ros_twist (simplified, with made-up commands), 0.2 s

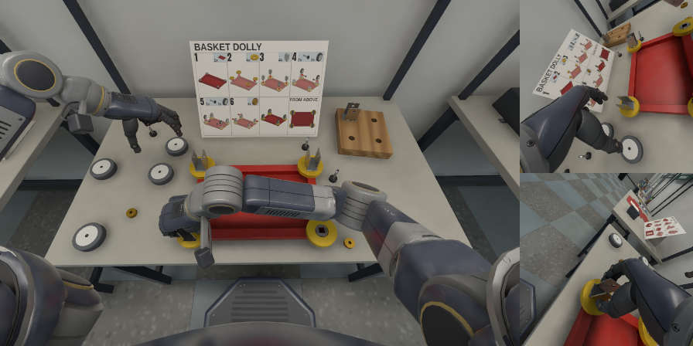R 272 180 72, 7 2 -100, -2 100 1, 31, tips 15 23 125, 24 70 125, 6 70 125, -10 43 56, -22 42 51. L 463 255 192, 0 0 -100, -58 82 0, 89, tips 15 5 124, 24 -99 126, 7 -99 126, -10 -40 66, -21 -39 59. Base. Head 0 57. Camera 103 2 599, 54 0 -84, 0 -100 0

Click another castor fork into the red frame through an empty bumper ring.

right_twist: {linear: {x: 0.000, y: 0.000, z: 0.000}, angular: {x: 0.00, y: 0.00, z: 0.00}}
right_gripper: {position: 0.038}
right_thumb: {thumb_x: 0.000, thumb_y: -0.018, thumb_z: 0.000}
right_index: {index_x: -0.001, index_y: 0.008, index_z: 0.000}
right_middle: {middle_x: 0.001, middle_y: 0.017, middle_z: 0.001}
right_ring: {ring_x: 0.000, ring_y: 0.000, ring_z: 0.000}
right_little: {little_x: 0.000, little_y: 0.000, little_z: 0.000}
left_twist: {linear: {x: 0.000, y: 0.000, z: 0.000}, angular: {x: 0.00, y: 0.00, z: 0.00}}
left_gripper: {position: 0.089}
left_thumb: {thumb_x: 0.000, thumb_y: 0.000, thumb_z: 0.000}
left_index: {index_x: 0.000, index_y: 0.000, index_z: 0.000}
left_middle: {middle_x: 0.000, middle_y: 0.000, middle_z: 0.000}
left_ring: {ring_x: 0.000, ring_y: 0.000, ring_z: 0.000}
left_little: {little_x: 0.000, little_y: 0.000, little_z: 0.000}
cmd_vel: {linear: {x: 0.000, y: 0.000}, angular: {z: 0.00}}
head: {pan: 0.00, tilt: 0.00}
